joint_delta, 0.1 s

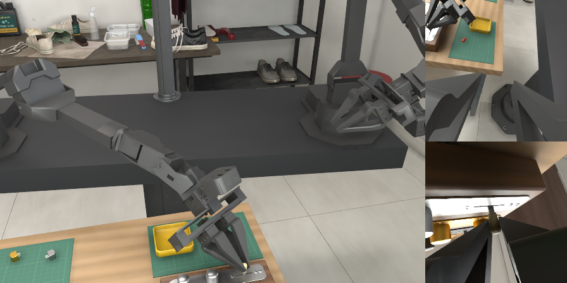R joints 54 65 36 -22 27 28, 526 123 58, 60 55 -58, -67 75 2, 8. L joints -5 -7 125 56 78 63, 347 332 202, 0 -81 -58, -100 0 0, 27. Camera 957 32 538, -86 8 -50, 10 99 -1

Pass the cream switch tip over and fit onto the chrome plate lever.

R500500500500499500511 L500500500500500500499
